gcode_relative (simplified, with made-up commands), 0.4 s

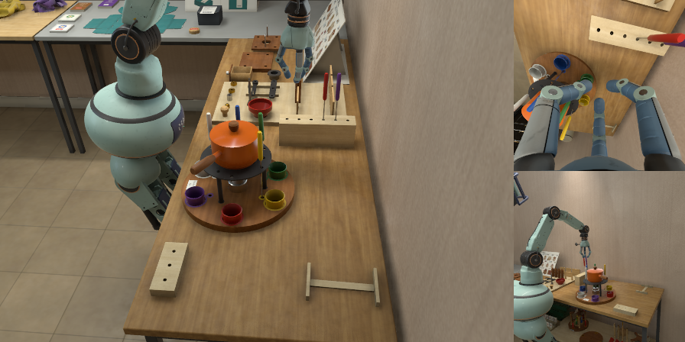R 481 -111 287, -3 -4 -100, 94 -33 -2, 26, tips 0 -21 146, 18 10 146, -19 11 146. Base. Camera 494 -1322 882, -9 78 -62, 100 9 -3

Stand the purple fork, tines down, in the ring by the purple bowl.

G91 G1 X75.5 Y48.2 Z0.9 A-0.2 B0.0 C-10.9 S27.7
M100 (thumb) 0.0 -1.1 0.1
